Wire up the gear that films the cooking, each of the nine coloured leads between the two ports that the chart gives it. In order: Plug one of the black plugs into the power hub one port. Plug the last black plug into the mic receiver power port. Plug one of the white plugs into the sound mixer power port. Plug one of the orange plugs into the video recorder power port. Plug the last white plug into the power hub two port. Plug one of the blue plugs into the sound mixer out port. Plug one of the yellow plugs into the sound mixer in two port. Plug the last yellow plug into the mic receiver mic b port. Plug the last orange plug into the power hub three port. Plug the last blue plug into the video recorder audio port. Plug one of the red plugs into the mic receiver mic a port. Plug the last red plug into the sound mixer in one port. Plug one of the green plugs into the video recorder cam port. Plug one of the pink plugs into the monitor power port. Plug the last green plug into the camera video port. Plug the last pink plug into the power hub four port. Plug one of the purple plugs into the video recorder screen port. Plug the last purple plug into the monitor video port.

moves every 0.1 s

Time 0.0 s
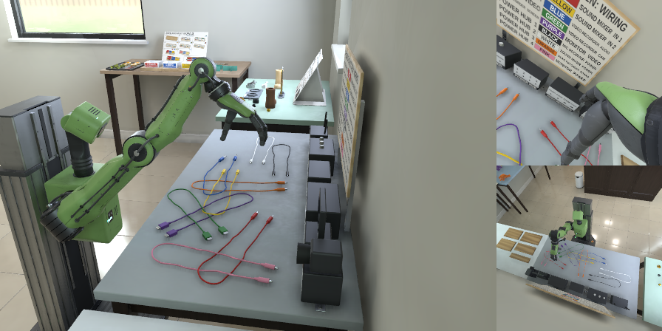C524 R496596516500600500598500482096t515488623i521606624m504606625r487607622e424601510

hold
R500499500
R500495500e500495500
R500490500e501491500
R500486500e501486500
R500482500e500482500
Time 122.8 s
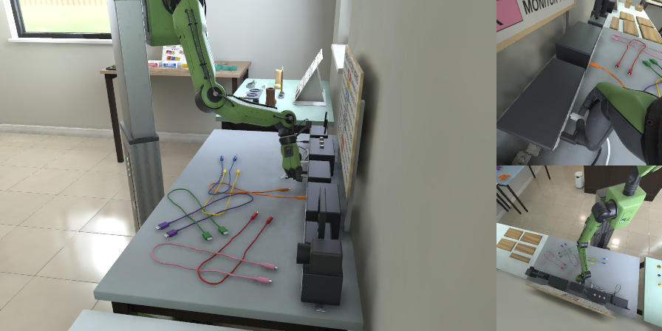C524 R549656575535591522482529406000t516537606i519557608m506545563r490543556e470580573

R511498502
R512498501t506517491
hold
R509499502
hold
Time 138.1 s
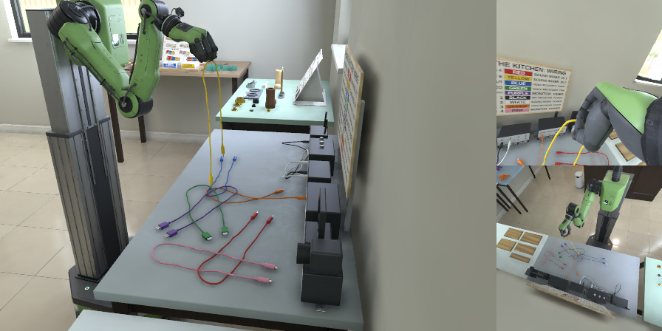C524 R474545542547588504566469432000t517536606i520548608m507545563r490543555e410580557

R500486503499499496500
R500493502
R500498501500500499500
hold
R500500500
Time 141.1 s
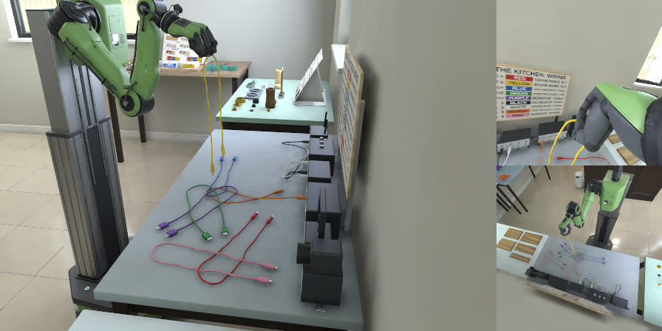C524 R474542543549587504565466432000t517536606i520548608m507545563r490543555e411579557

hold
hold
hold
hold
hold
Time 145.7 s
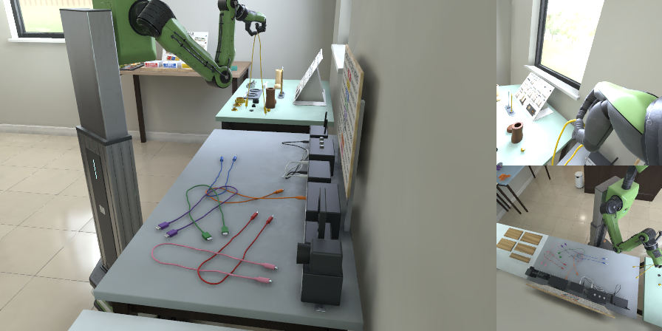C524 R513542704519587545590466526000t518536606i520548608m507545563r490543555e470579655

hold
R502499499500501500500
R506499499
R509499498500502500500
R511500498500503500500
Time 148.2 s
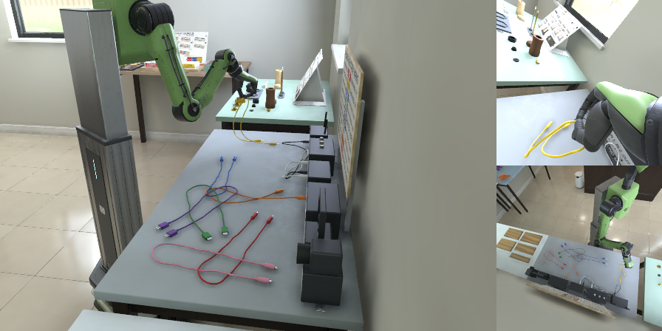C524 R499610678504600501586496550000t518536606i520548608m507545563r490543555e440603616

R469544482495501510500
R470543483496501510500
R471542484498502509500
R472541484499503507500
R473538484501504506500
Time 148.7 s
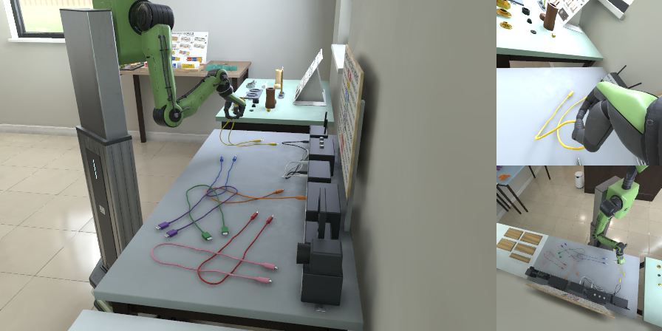C524 R483633669488599495587513547000t518535606i520548608m507545563r490543555e423605605

R475536485502505505500
R477533486502505504500
R478530487503505504500
R480525489504505502500
R482521489505505501500
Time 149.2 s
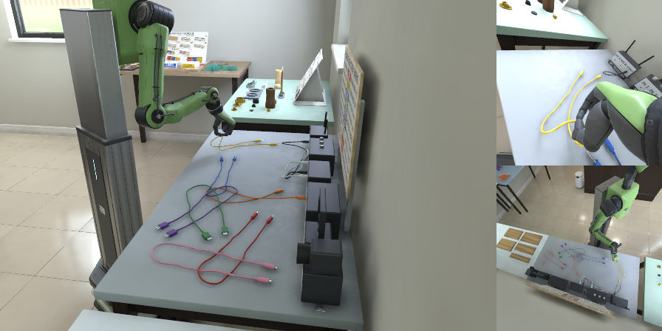C524 R471649662481598502590517540000t518535606i520548608m507545563r490543555e410602595

R486516491506505500500
R489513493506505500500
R491510495505504500500
R493507496504503500500
R495506497503502500500
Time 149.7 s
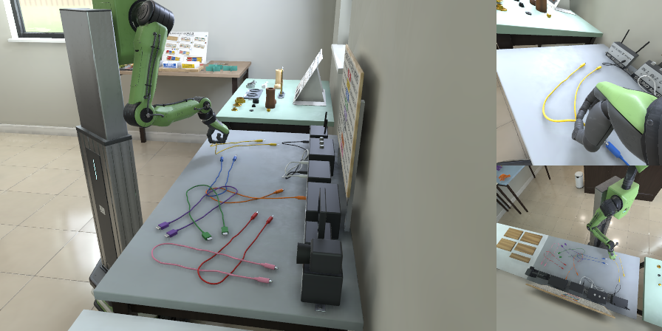C524 R465656659481597512593514534000t518535606i520548608m507545563r490543555e403599589

R497505498502502500500
R498503499
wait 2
R500500500
Rt502517490i504485488
Rt502509503i501494502m500500502r500499502
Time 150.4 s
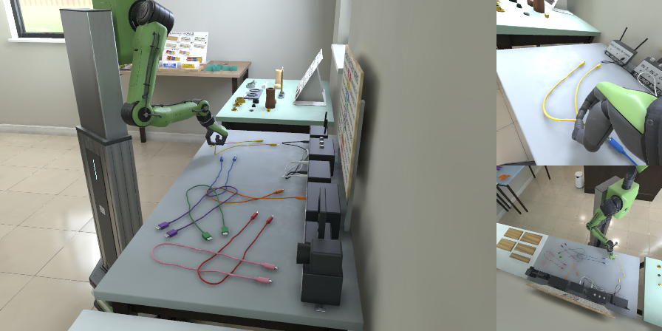C524 R464657658481597514593513533000t518535606i520548608m507545563r490543555e402598588

Rt500481518i495527519m500499503r500499505
Rt499459517i495554516m500497509r500498509
Rt498454510i494553509m500498508r500498508
Rt499463498i496533497m500500507r500499505
Rt498485497r500500502
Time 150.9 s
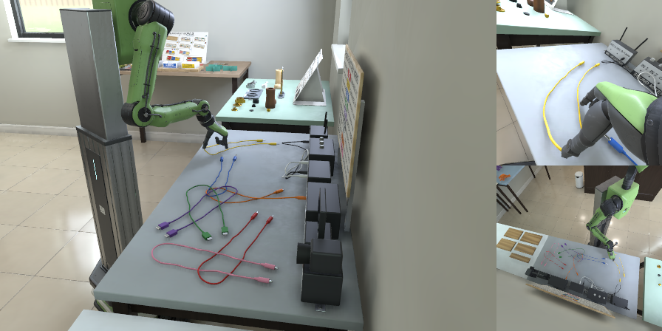C524 R464657658481597514593513533065t517492624i516600626m507543572r490540565e402598588

Rt498495499m500501502r500500501
Rt498501500
hold
R500495500501500499500t500509502i500492501
R500486500502499498500i499493502
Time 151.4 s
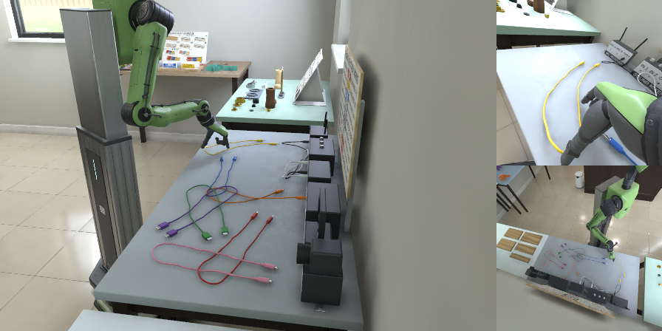C524 R465656659482597515593512533070t515488623i516603625m507544574r490540566e402598588

R505477498502501497500t500518504i500485503m500500498r500500498
R515469494502505497500t500504501i500500499m499500500r500500501
R530472488500511499500i500503498r500500501
R546483483498519501500m500500501r500500501
R556494480497525503500i500506498
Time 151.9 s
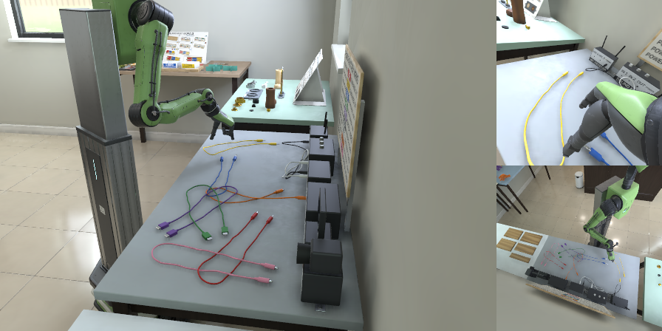C524 R476644654487597518598510519055t515498626i515592627m506544574r490540566e414597581

R560500479496530503500t500499499i500505498
R559501478497532502500t500502499i500506498
R558501478497533501500t500508501i500499500r500500499
R557501478498534501500t500523501i500483501m500500497r500500497
R555501479499534500500t499500500i500505498m500500501r500500501
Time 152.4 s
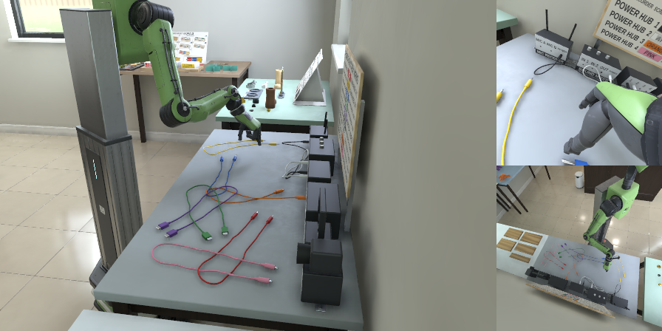C524 R506645644493598520592514463044t515505626i515586628m506544573r490540565e439596585

R553501479500534499500t500494499m500500501r500500501
R551500480500534499500
R549500481501534499500
R547500481502534498500
R546501481503533497500i500506498
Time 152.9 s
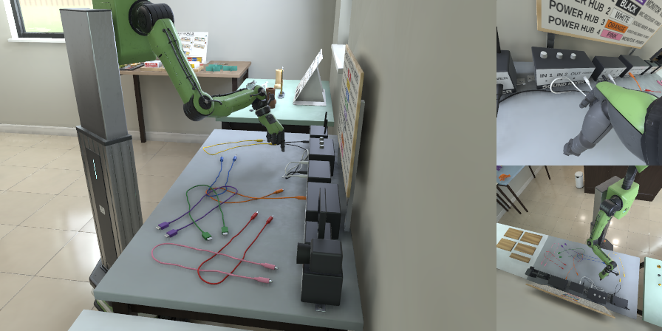C524 R532646634508597522554514417053t515500625i515593627m506544574r490540566e458593597

R546501482504533496500t500513501i500494501m500500498r500500499
R542501484505531495500t500500499i500506498m499500500r500499500
R537500486505526494500t500498499i500505498m500500501r500500501
R528500488505520494500i500508497m500500501r500500501
R520499491504515495500
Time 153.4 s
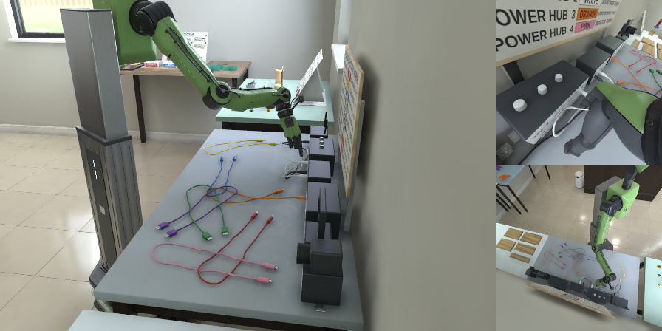C524 R554647627527594522509520402052t515501624i515593627m506544575r490540566e472586609

R512499494503509496500
R505499497501504498500
Rt500507501i500502500r500500499
Rt500520501i500488502m500500497r500500497
Rt500498500i500504498m500499500r500500499
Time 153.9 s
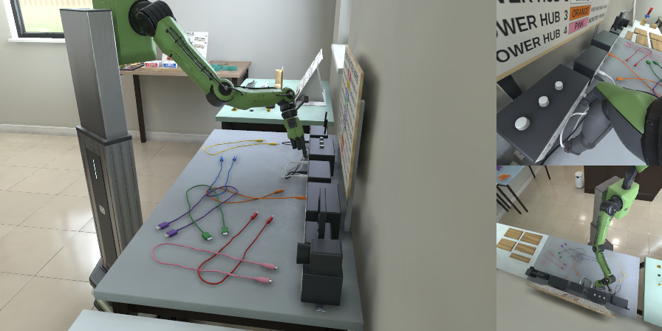C524 R557646626532592522501522403046t515507625i515592628m506544574r490540565e475585611

R500500500m500500501r500500501
hold
R500503498r500500501
R499508495
R498513494i500506498
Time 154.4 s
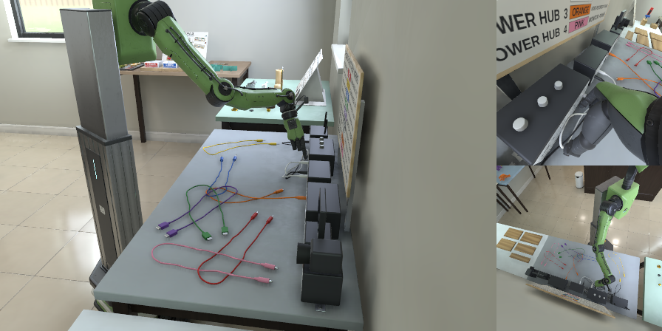C524 R557648625532592522501522403054t515499624i515593627m506544575r490540566e474585610

R499514496t500513501i500497501m500500498r500500499
R499513499501500500500t501526500i501483502m500500497r500500497
R500509500t501534497i501472500m500500497
R496506504501499500500t499489499i499511497m500500501r500500501
R489504509i499519497
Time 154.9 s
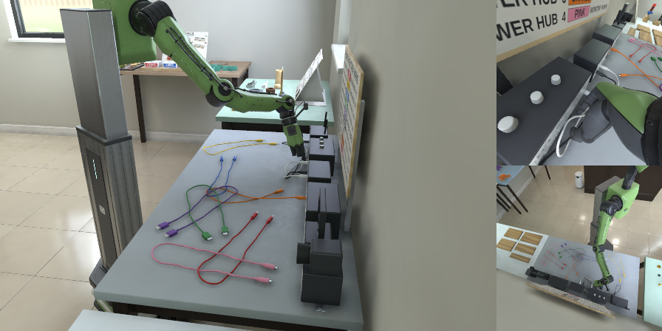C524 R557654624531592523502524403019t516525624i516575628m506544572r490540564e474586611

R483504513501500501500i499520497
R482503515502500501500t500490499
R482504516
R480504515502500501500
R478504515502500501500
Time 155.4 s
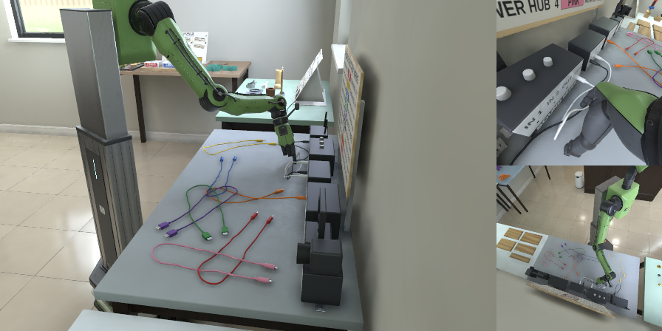C524 R547656631530592526501526404055t515499624i515595625m506544574r490540566e468590610

R479503514502500501500
R479503513502500501500
R479502512502500501500
R479501511501500501500i500499500
R479500510501500502500
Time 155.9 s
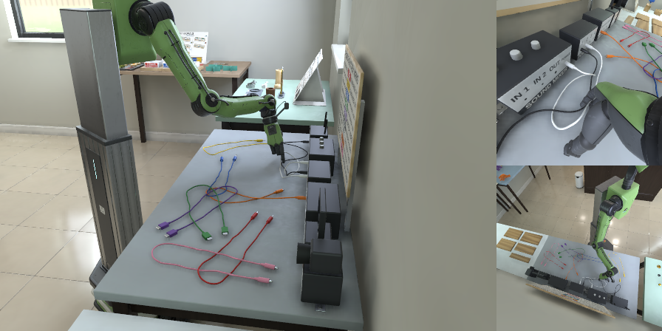C524 R536656637529591529501530405055t515499624i515595625m506544574r490540566e460595609

R479500510502500502500
R478501510
R479500510502500501500
R479500510502500502500
R484497508
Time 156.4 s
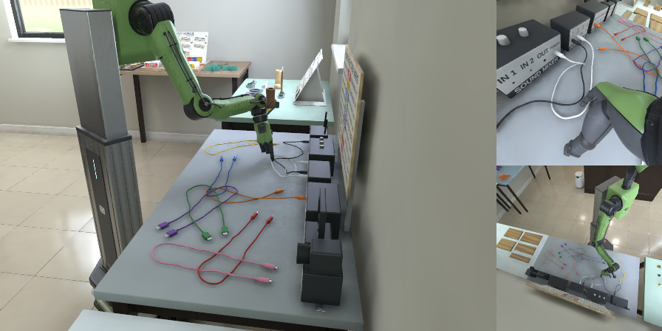C524 R525656642526591532500533405055t515499624i515594625m506544574r490540566e453598607

R491492504
R498485502
R500479501499500499500
R500480501
R499489500
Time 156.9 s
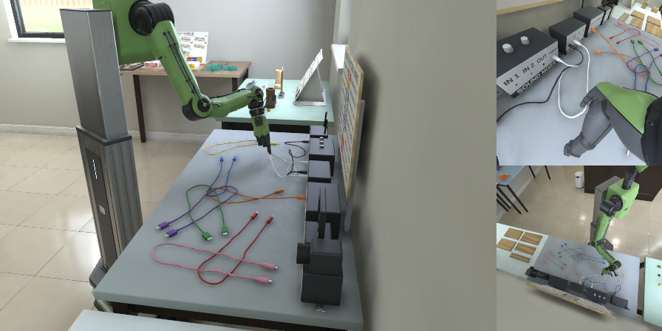C524 R523649644527591531500532405055t515499624i515594625m506544574r490540566e453598606

hold
hold
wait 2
R499492500500497499500t500504500i500496500
R496486499499494498500t501508496i500489489
R490487496499487496500t501512489i500488487
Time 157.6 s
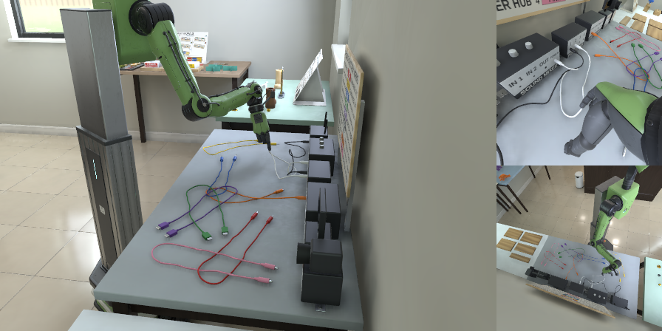C524 R522645643527591531505531405048t515503624i515588624m506544574r490540566e452598604

R484494494500479495500t501512483i501489483
R480501491500472494500t500510486i501490491
R478506491500469493500t500511492i501490496
R478508492499467493500t501510497i501491499
R478509492499467493500t501510499
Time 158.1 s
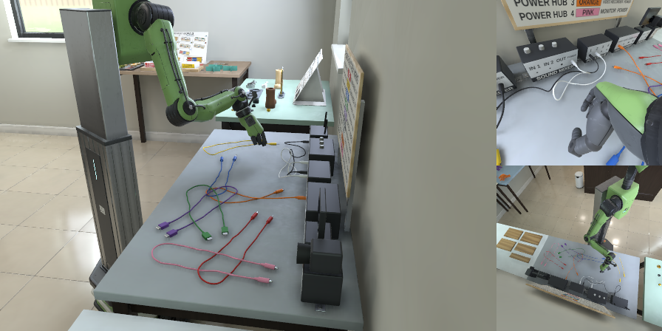C524 R512645640518589542552527419021t516521607i517571608m506544574r490540566e441596584

R478509492499467493500t500503500i500499499
R477509492498467493500t500500499i501495498m500500499r500500499
R477508492498467493500t500496500i500498500m500500501r500500501
R477509492498467493500t500502500r500500501
R476510493498468493500t500502500i500499500m500500501r500500501
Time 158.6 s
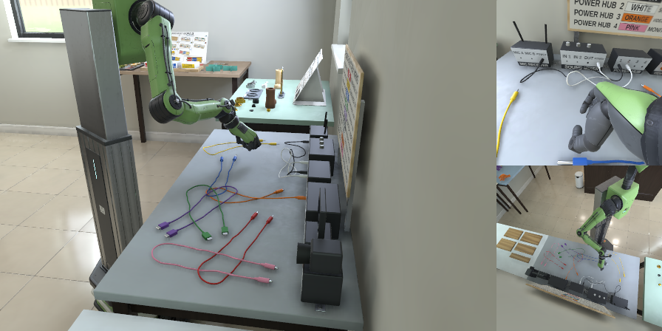C524 R500650635504589545591515462016t517524606i517566607m506544574r490540566e432585565

R476510493498469493500t501509498i502492497m500500497r500500497
R478510493498472492500t500501500i500498500m500500499r500500499
R481511494499476493500t501506498i501495498m500500498r500500498
R486512495499484495500t500498501i499505502m500500502r500500501
R490513497500490497500r500500501
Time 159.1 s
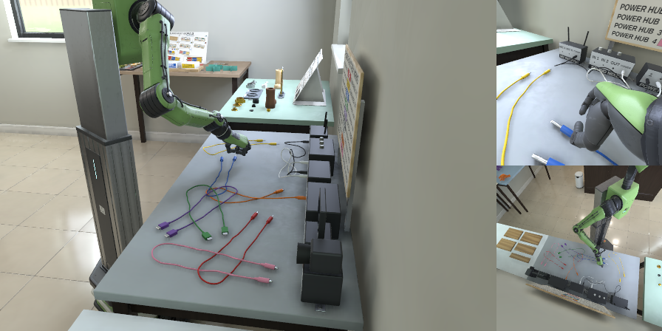C524 R489656632495591541600503507007t517531605i518562606m506544573r490540565e428579557

R494509499
R497503499500499500500
R500500500500500500500
hold
hold
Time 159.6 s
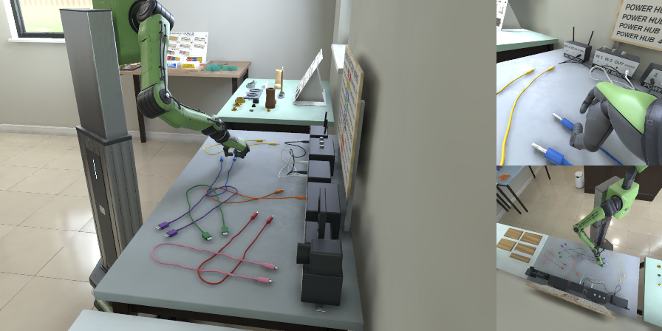C524 R488658632495591541599501511012t517528606i518566608m506544574r490540566e426579558

R498502504499500500500
R497506508498499499500
R496510511497498499500
R495512510496498499500
R496513507
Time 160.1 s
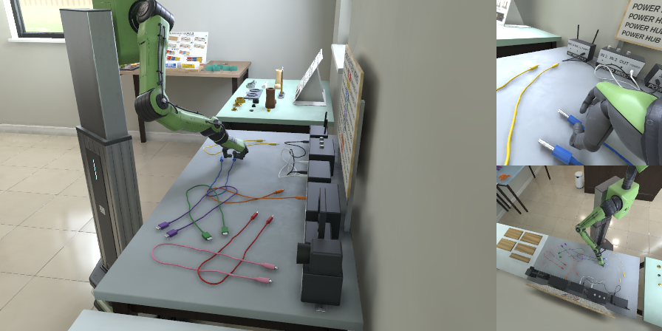C524 R486662635495593537599500513012t517528606i518566608m506544574r490540566e422585563

R498512505499499500500
R499509502
R500505501
hold
hold
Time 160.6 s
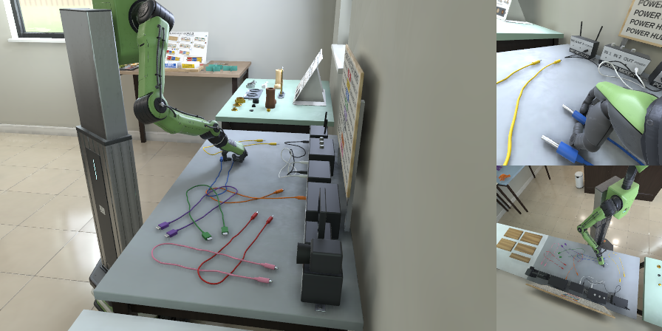C524 R486666636496593536599500513012t517528606i518566608m506544574r490540566e420588566

Rt500504500i500496500
R500501500500500500500i500495500
hold
Rt500503500i501495500
Ri501495500
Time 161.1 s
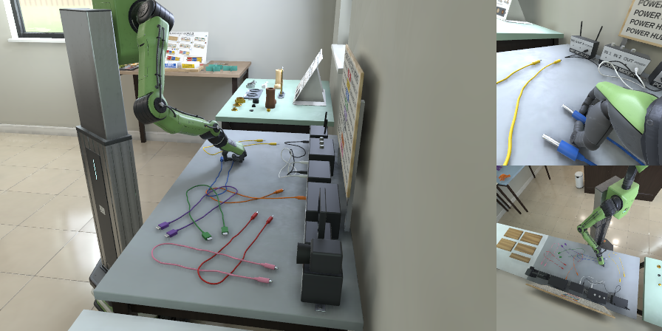C524 R486666636496593536599500513006t518532606i518561608m506544574r490540566e420588566

Ri501495500
Rt500501499i500497498
Rt501509496i501491495m500500497r500500498
Rt502516491i503486490r500500497
Rt501513494i502489493m500500497
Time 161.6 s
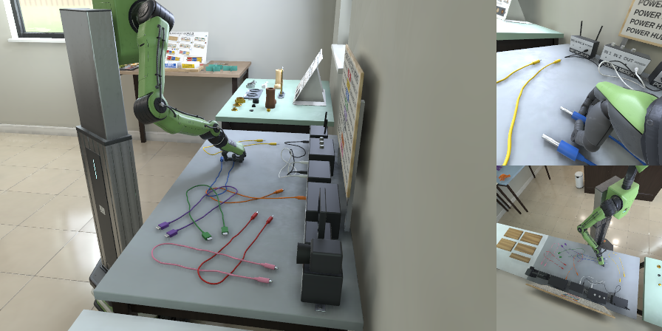C524 R486666636496593536599500513002t518534605i519557607m506544572r490540564e420588566

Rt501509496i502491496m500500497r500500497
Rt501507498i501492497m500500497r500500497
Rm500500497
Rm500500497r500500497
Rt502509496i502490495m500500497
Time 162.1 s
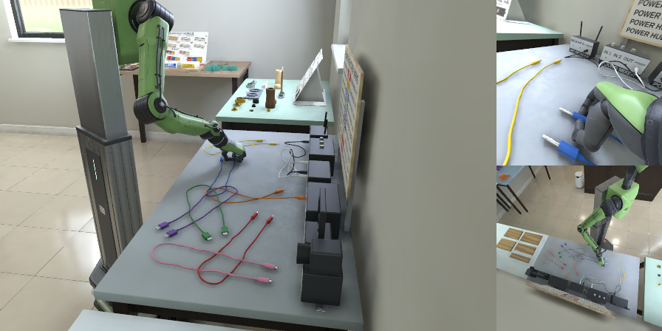C524 R486666636496593536599499513001t517534605i518558607m506544568r490540560e420588566

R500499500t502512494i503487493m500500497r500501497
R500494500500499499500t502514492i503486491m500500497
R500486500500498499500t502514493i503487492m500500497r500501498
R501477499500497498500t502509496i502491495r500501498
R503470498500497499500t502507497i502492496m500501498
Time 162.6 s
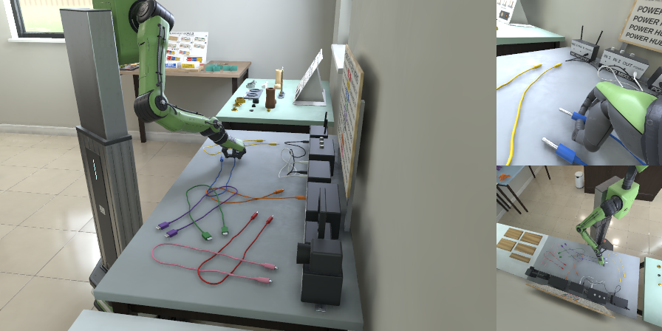C524 R486660636496593536599498516001t517535605i518557607m507544563r490542556e422584563

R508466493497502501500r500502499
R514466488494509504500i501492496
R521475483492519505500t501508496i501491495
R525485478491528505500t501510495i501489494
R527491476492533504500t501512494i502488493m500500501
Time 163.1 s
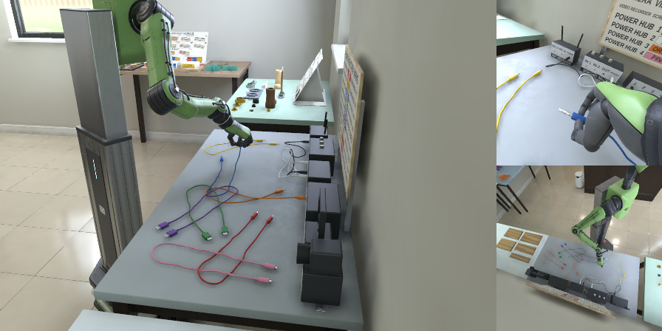C524 R494646629497596527600505492002t518535606i518557608m507545562r490543555e435576556

R526494476494534503500t502514492i503486491
R524496478495531501500t502516491i504485490
R521496481496527500500t502518489i503483488
R517497486498520499500
R512498490499514499500i504483489
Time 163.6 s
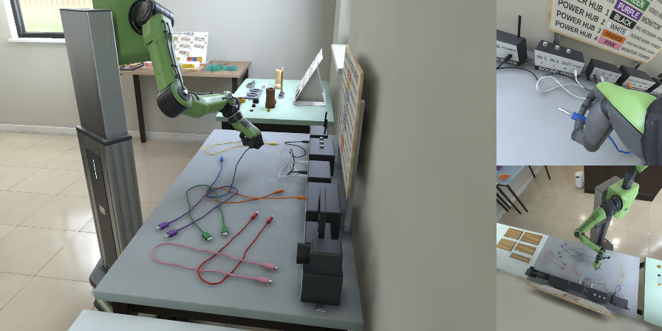C524 R506644618507598519583505445001t518535605i519557607m507545563r490543555e441580562

R506499494499508499500t501514493i502486492m500500499
R502499498t501509496i502490495r500500499
Rt501507497i501492496
hold
Rr500500501
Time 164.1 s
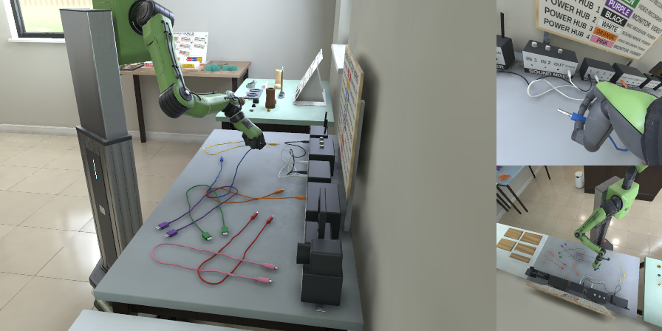C524 R507644616509598518579504439002t518534606i519557608m507545562r490543555e442580563

hold
hold
B504500505
B517500518
B533501536
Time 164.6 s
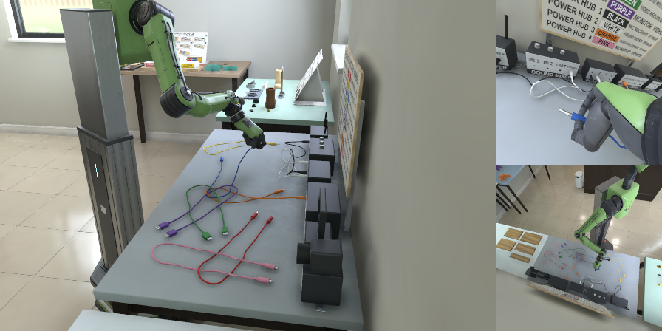C524 R509644620509598519580504440002t518534606i518557608m507545562r490543556e445580566

B545502549
R504502506 B548502552
R501500504 B542502544
B527501529
hold
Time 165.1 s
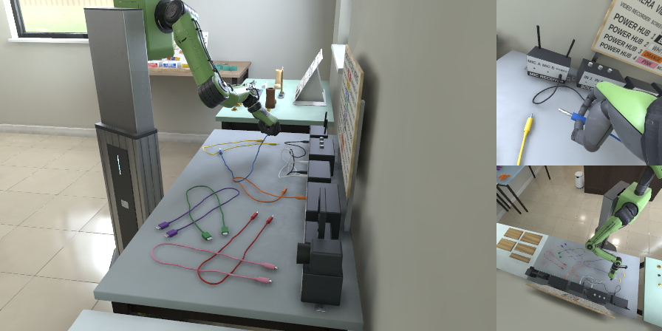C524 R525644659505598519589504454002t518534606i518557608m507545562r490543556e470580593

R496498494
R498499495
hold
hold
hold
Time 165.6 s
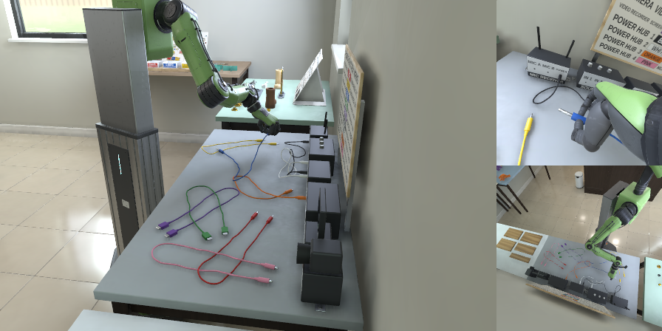C524 R525644657506598519589504454002t518534606i518557608m507545562r490543556e470580593

R499500500500500500500
hold
hold
hold
hold
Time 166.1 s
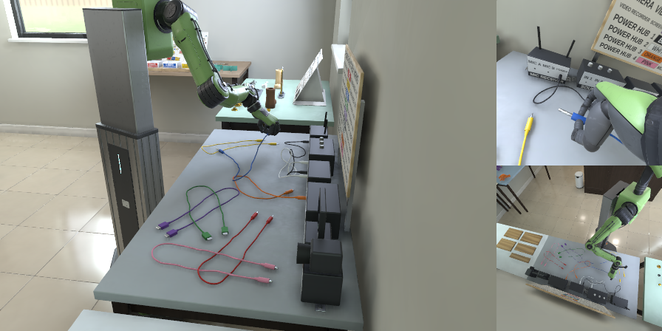C524 R524644657506598519589504454002t518534606i518557608m507545562r490543556e469580593

hold
R501500495500504500500
R503501490499509500500
R505502485498515500500
R506503481497519499500
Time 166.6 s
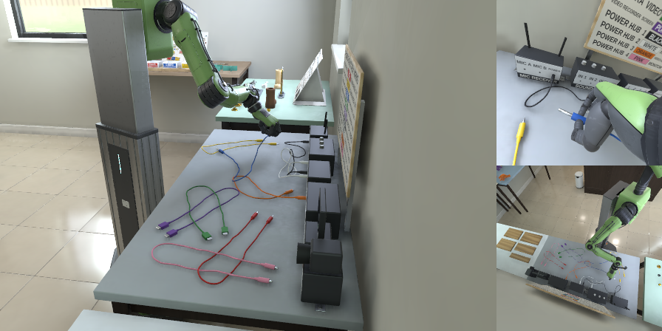C524 R526645654508598517582503443002t518534606i518557608m507545562r490543556e470581594

R508504476496524499500
R509505472495528498500
R510505470495531497500t501509496i502491495m500500501
R510504470494531496500t501511494i502490493
R510504470493531495500t502513493i503488492
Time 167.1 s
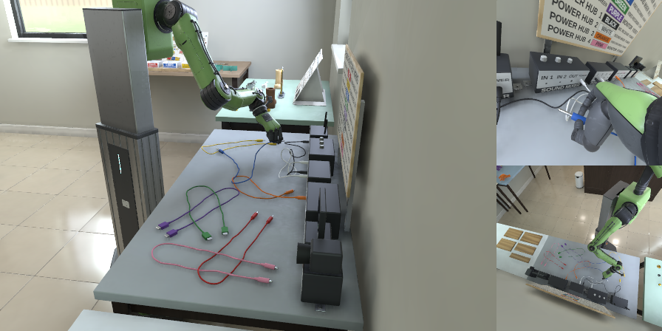C524 R531647639518598503545494411002t518534606i518557608m507545563r490543556e472584600

R510504471492530495500t501512494i502489493
R511505471492530495500t501510495i502490494m500500499
R513506472492529494500
R515509474493525494500
R516512477495519495500
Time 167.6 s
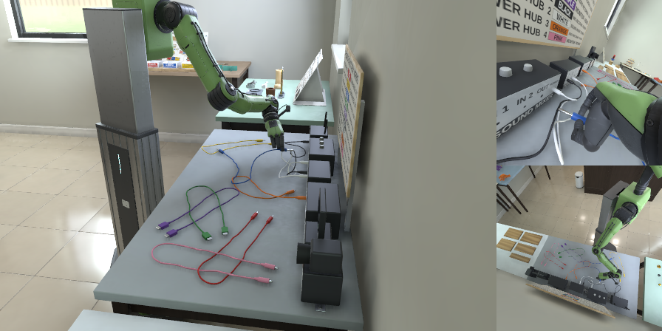C524 R537651624522595479494480402002t518534606i518557608m507545562r490543556e477588611

R515513485499511496500t501513493i502488492
R513511492501504497500t502515492i503486491m500500501
R507506497t502516490i502484489
R502502499t503516491i498486490
R500500500t502511494i500489493m500501499r500500499
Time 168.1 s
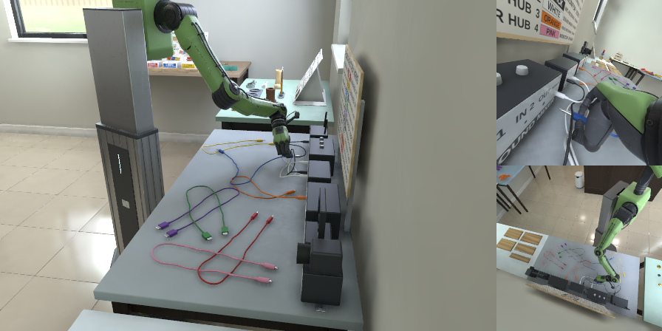C524 R542656619524594476483480403001t518535605i519557608m507545563r490543556e480588615

R500500500500500499500t502507497i502493496
hold
R500500500500500500500
Rm500499501r500500501
hold
